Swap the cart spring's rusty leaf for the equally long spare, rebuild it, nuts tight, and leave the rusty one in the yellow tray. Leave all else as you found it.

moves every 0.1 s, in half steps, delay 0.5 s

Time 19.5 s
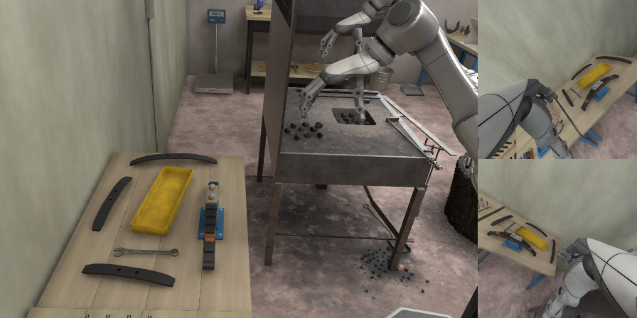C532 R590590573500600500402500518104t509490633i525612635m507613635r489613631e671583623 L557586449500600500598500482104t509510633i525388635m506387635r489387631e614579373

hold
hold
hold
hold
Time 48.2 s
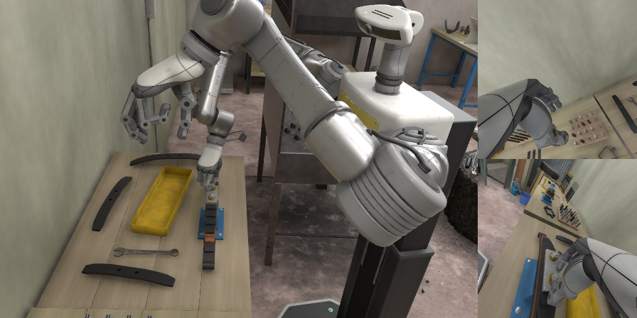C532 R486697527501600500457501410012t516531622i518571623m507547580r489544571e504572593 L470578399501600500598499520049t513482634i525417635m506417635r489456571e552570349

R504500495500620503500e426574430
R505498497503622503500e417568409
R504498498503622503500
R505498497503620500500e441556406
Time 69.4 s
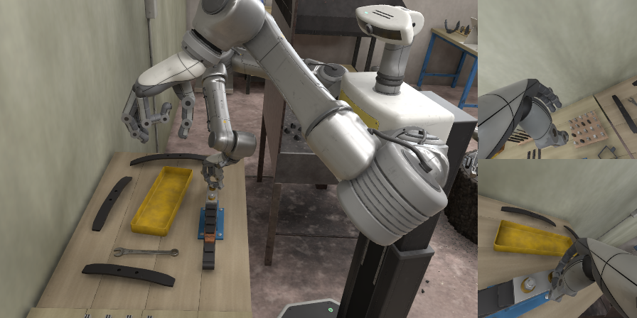C532 R487696528501600500420500560003t518538622i519565623m507548568r489546561e490596577 L471578399500600500598500520049t513482634i525417635m506417635r489456571e552570349

R503498500497384500500e545472542
R501500496496390499500e486436461
R499498492496398499500t501510497m500501500r500501500
R498494496497420500500
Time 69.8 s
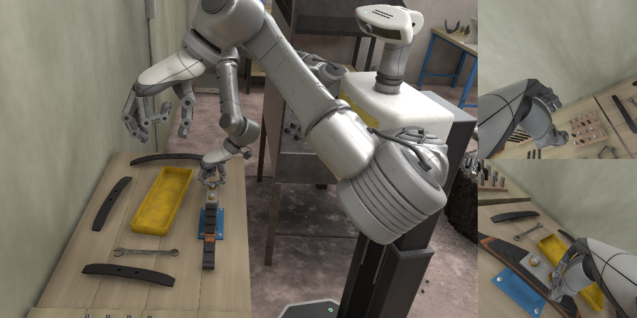C532 R486696528500600501403501475003t518538622i519565623m507548568r489546561e500585593 L471578400500600500598500520049t513482634i525417635m506417635r489456571e552570349

R498494499501458498500
R503498500t501512496
hold
hold
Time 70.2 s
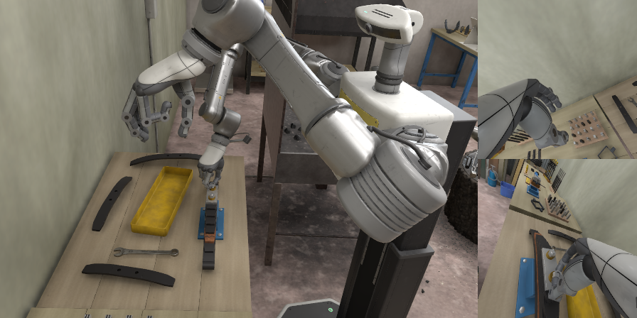C532 R486696528500600500455500411003t518538622i519566623m507548568r489546561e508577601 L471578400500600500598500520049t513482634i525417635m506417635r489456571e552570349

hold
hold
R501496498
R503494500t501508497i501493497
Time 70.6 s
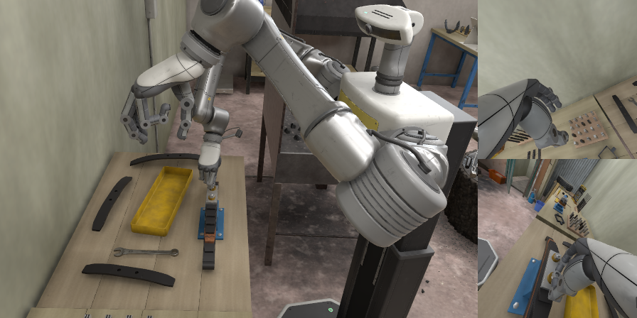C532 R486695528500600500481500402003t517537622i519565623m507549568r489547561e501567585 L471578399500600500598500520049t513482634i525417635m506417635r489456571e552570349

R503492500t501505498i501496498
R503492500
R501494498
Rm500500501
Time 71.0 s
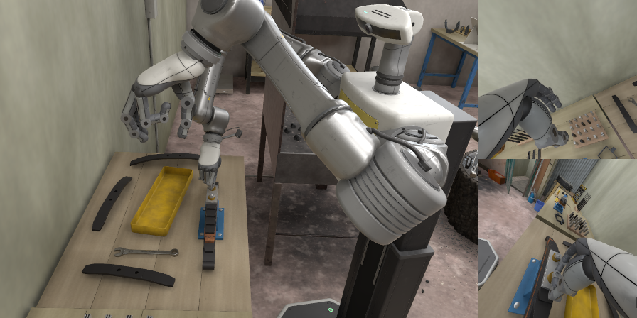C532 R486695528500600500481500402003t518538622i519565623m507549568r489547561e501567585 L471578400500600500598500520049t513482634i525417635m506417635r489456571e552570349

hold
R502498501
hold
hold
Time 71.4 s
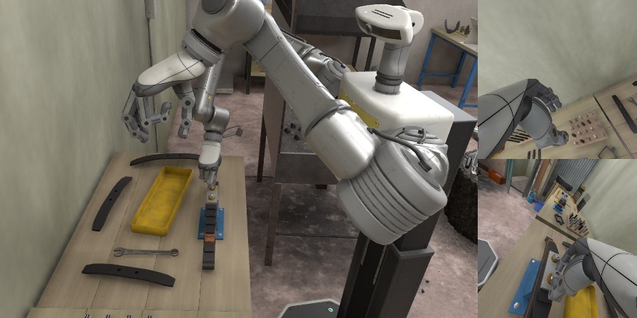C532 R486694528500600500481500402004t517537622i519566623m507549568r489547561e501566585 L471578400500600500598500520049t513482634i525417635m506417635r489456571e552570349

R503492500
R503484500
R503478503500506500500
R505476507500512500500e518488519
R510482516500526500500
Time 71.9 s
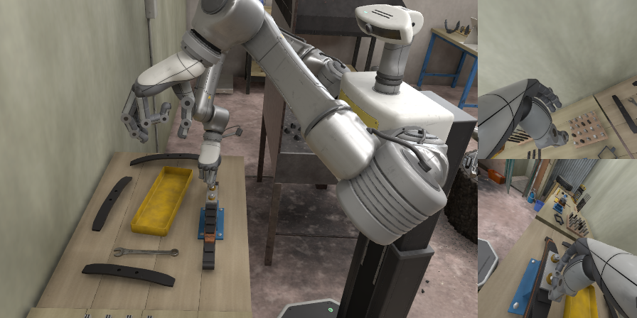C532 R486694528500600500481500402004t518537622i519566623m507549569r489547561e501565584 L471578400500600500598500520049t513482634i525417635m506417635r489456571e552570349

R512492526500540500500
R518504537499556502500i501494498
R523514547499566502500t501506498i501493497e587596634
R528526565500566500500t501508498i501492497m500500499
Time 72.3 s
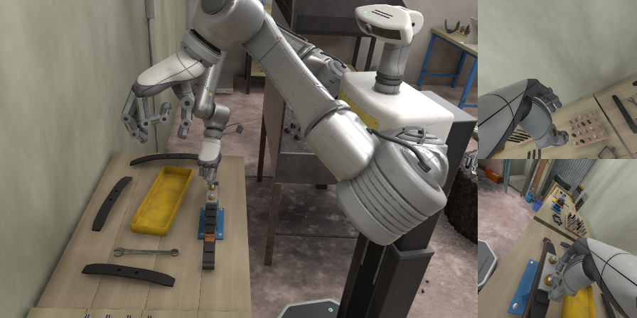C532 R486691528500600500478500403004t518537622i519566623m507549569r489547561e503563585 L471578399501600500598499520049t513482634i525417635m506417635r489456571e552570349

R532536576500558500500t501509497i501491496
R532546579502542501500t501510497i501490496e574566565
R532556576502526501500t502511496i502489495e563550550
R533562574499512502500e555540537
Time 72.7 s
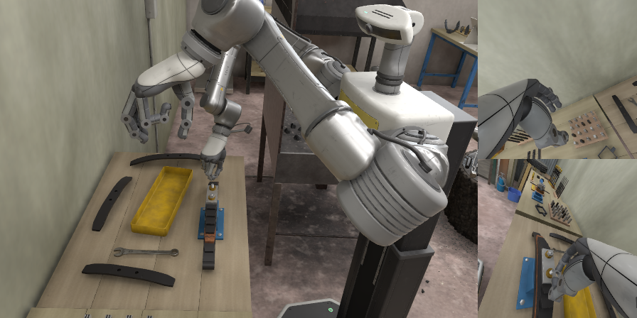C532 R488690534500600500447500415004t518537622i519566623m507549569r489547561e512567600 L471578399500600500598499520049t513482634i525417635m506417635r489456571e552570349

R535562573499504502500t501507498i501493497e547534528
R531556567500502500500t501506498i501494497e540530521
R528550556t501507498i501493497e537534519
R526546552502502501500t501509497i501491496e541536520
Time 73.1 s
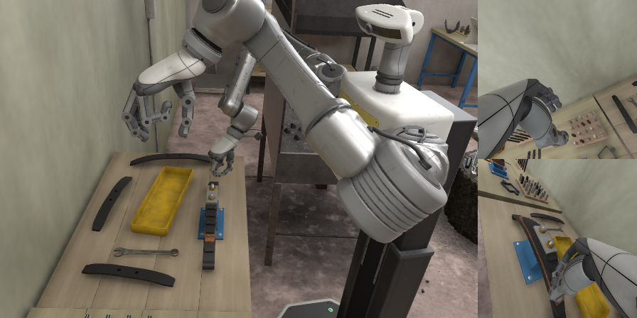C532 R495699550501600500419501441003t518538622i519565623m507549568r489547561e531585622 L471578400500600500598500520049t513482634i525417635m506417635r489456571e552570349

R525546554t502510497i502490496e544536520
R525546554500502500500t502511496i502489495e547536520
R523544547500502500500t502510497i502490496e538538514
R521538537t502511496i502489495e530534511
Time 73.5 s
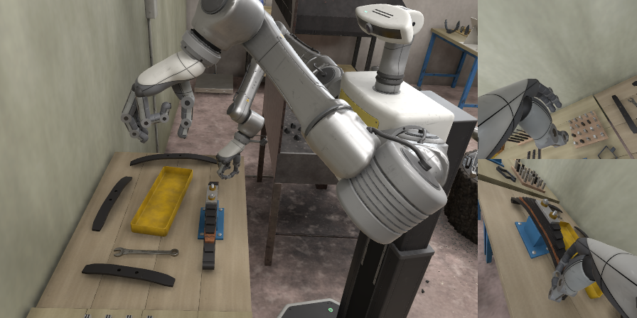C532 R501712565500600499417500444004t517537622i519565623m507549568r489547561e542592629 L471578400500600500598500520049t513482634i525417635m506417635r489456571e552570349

R514532520t501510497i501490496
R508526509t501506498i500494497r500500499
R504522501t501504499i500496498
R503520497r500499500
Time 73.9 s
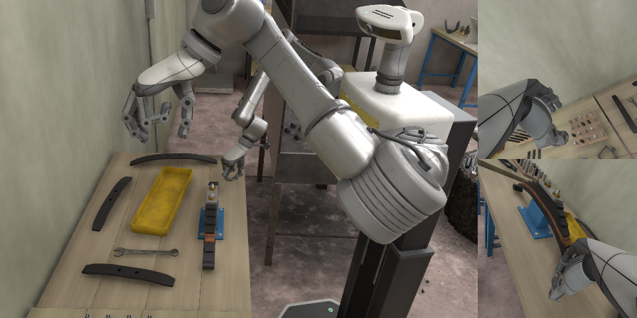C532 R505722577500600500416500445003t518537622i519565623m507549568r489547561e552600633 L471578400500600500598500520049t513482634i525417635m506417635r489456571e552570349

R503516500m500500501
R503512500t501504499i501496499r500500501e504518501
Rt500502499i500498499r500501500e509514502
Rt500499500i500501500m500500499
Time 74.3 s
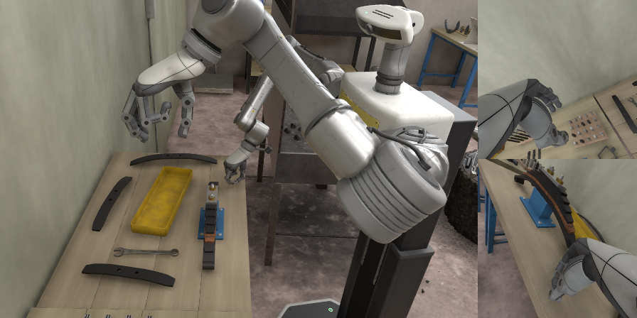C532 R507729581500600500416500446004t517537622i519565623m507549568r489547560e556606635 L471578400500600500598500520049t513482634i525417635m506417635r489456571e552570349

Rm500500499r500500499
Rt500499500i500501500
Rt500499500i500501500
Rt500498500i500502500
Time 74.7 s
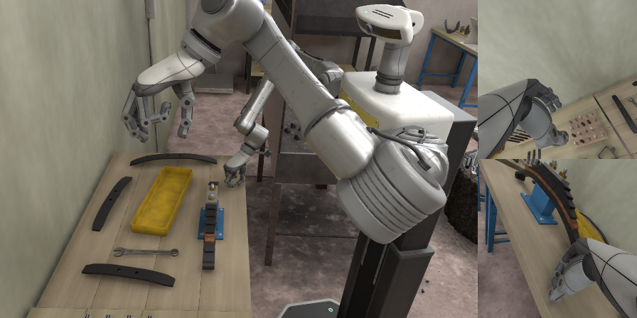C532 R507733581500600500416500446004t517537622i519566623m507549568r489546561e557610635 L471578400500600500598500520049t513482634i525417635m506417635r489456571e552570349

Rt499494500i499505500m500499503r500499502
Rm500498507r500498506
Ri499502500m500498508r500498508
Rm500499508r500498507
